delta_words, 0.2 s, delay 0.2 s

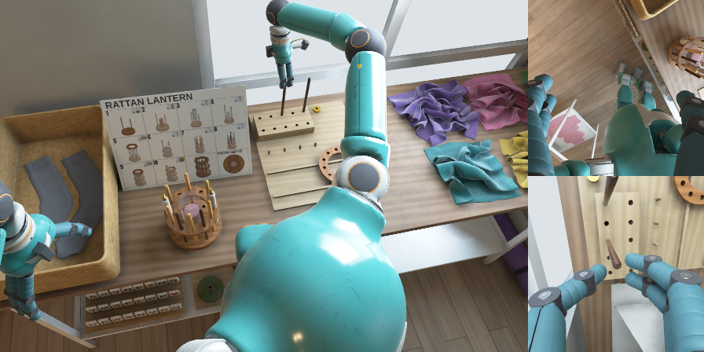R 96 948 938, 13 99 -10, 22 -13 -97, 19, tips 0 -19 145, 12 18 147, -12 17 147. L -317 666 219, 0 100 1, 39 -1 92, 126, tips 0 75 145, 12 -74 147, -12 -74 147. Base. Camera 1162, 3 85 52, 100 -4 0

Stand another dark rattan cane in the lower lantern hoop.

R down 9 tipaway 0 close 2t500502501i500498500m500500500 L right 0 B500500500
